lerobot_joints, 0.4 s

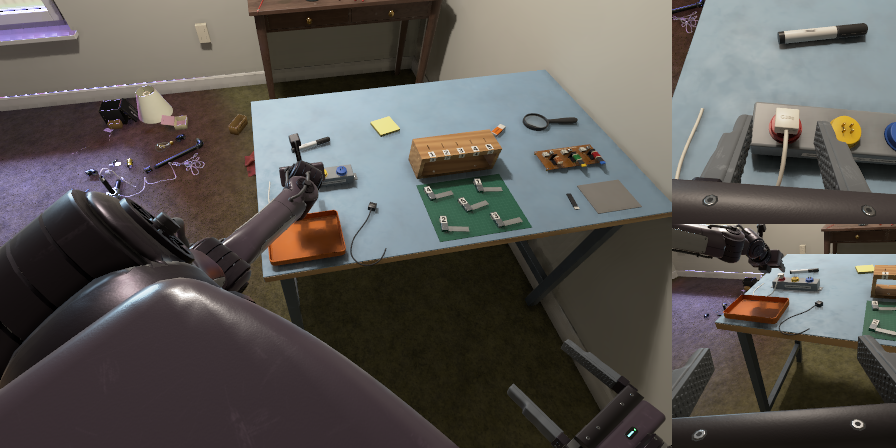R joints 17 64 -55 109 -17 28 -141, 414 -76 270, 24 94 -23, 97 -25 -2, 110. L joints 14 24 5 51 16 -32 -143, 555 617 91, 45 62 -64, 81 -58 0, 47. Torso joints 916. Camera 108 51 818, 43 41 -81, 69 -72 0
{"right_j1.pos": 16.9, "right_j2.pos": 63.8, "right_j3.pos": -54.7, "right_j4.pos": 108.6, "right_j5.pos": -17.2, "right_j6.pos": 28.4, "right_j7.pos": -141.5, "right_grip.pos": 100, "left_j1.pos": 14.0, "left_j2.pos": 24.1, "left_j3.pos": 5.1, "left_j4.pos": 51.4, "left_j5.pos": 16.5, "left_j6.pos": -32.1, "left_j7.pos": -143.4, "left_grip.pos": 43, "t1.pos": 916.2}

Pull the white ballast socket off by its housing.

{"right_j1.pos": 16.9, "right_j2.pos": 63.9, "right_j3.pos": -54.7, "right_j4.pos": 108.7, "right_j5.pos": -17.1, "right_j6.pos": 28.4, "right_j7.pos": -141.5, "right_grip.pos": 100, "left_j1.pos": 24.4, "left_j2.pos": 24.6, "left_j3.pos": 2.1, "left_j4.pos": 33.3, "left_j5.pos": 15.0, "left_j6.pos": -23.5, "left_j7.pos": -141.9, "left_grip.pos": 33, "t1.pos": 916.2}
